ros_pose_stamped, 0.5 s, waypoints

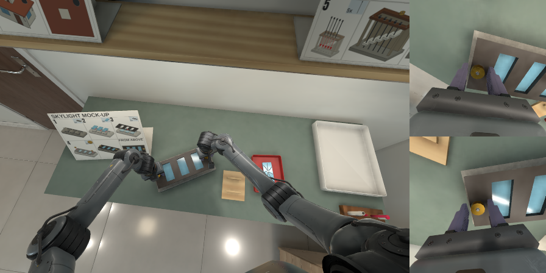R 468 -128 77, 0 0 -100, -6 100 0, 44. L 463 142 77, -1 0 -100, 7 -100 0, 44. Base. Camera 215 -21 975, 37 -14 -92, -36 -93 0
right_pose: {position: {x: 0.4676, y: -0.1278, z: 0.0769}, orientation: {x: 0.030, y: -1.000, z: 0.001, w: 0.002}}
right_gripper: {position: 0.0440}
left_pose: {position: {x: 0.4625, y: 0.1422, z: 0.0767}, orientation: {x: 0.999, y: 0.033, z: -0.003, w: 0.000}}
left_gripper: {position: 0.0439}
base: {forward: 0.0000, left: 0.0000, turn_left: 0.000}

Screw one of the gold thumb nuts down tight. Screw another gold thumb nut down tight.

right_pose: {position: {x: 0.4666, y: -0.1293, z: 0.1193}, orientation: {x: 0.140, y: -0.990, z: 0.001, w: -0.024}}
left_pose: {position: {x: 0.4589, y: 0.1473, z: 0.1233}, orientation: {x: 0.999, y: 0.004, z: 0.040, w: 0.002}}
left_gripper: {position: 0.0469}
base: {forward: 0.0000, left: -0.0001, turn_left: 0.000}
